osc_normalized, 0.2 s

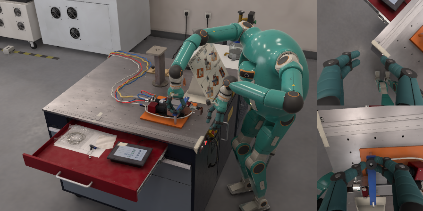R 564 42 906, 0 1 -100, 76 -65 0, 17, tips 0 -17 145, 12 18 147, -12 16 146. L 456 273 945, 37 1 -93, 0 -100 -1, 47, tips 0 33 146, 12 -32 146, -12 -31 146. Base. Camera 1083 1636 2002, -22 -82 -54, -96 27 -3

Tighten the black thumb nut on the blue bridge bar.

[0.007, 0.005, 0.000, 0.001, 0.011, -0.714, 0.97, 0.000, 0.000, 0.000, 0.000, 0.000, 0.000, 0.000, 0.000, 0.000, 0.000, 0.000, 0.000, 0.000, 0.000, 0.000, 0.25, 0.000, 0.000, 0.000, 0.000, 0.000, 0.000, 0.000, 0.000, 0.000, 0.000, 0.000, 0.000]
